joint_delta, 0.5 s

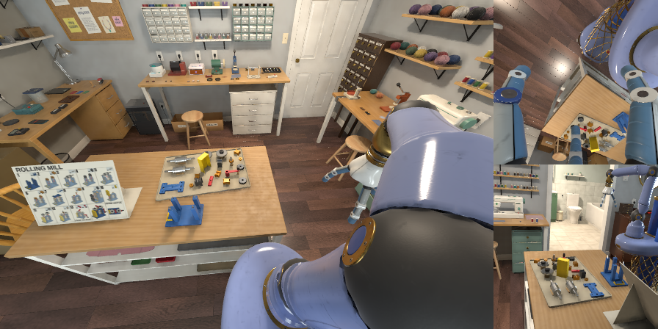R joints 33 -14 -14 116 -3 77 -136, 240 -218 367, 0 0 -100, 0 100 0, 142, tips 0 -82 147, 71 41 147, -71 41 147. Torso joints 578. Base. Camera 20 136 784, 69 -12 -72, -17 -98 0

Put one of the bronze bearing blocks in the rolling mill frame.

R500500500500500500501500 B531623479
